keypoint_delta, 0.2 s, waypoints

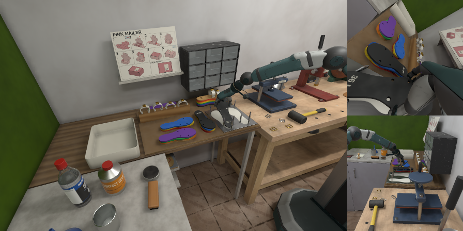R 290 554 962, 4 95 31, -99 0 13, 53, tips 15 0 125, 16 92 126, 6 45 64. Base. Camera 1581, -3 54 84, 100 6 0

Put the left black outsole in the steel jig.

R499522516483497511513497505t501525500i501476500m500500500 B500500500
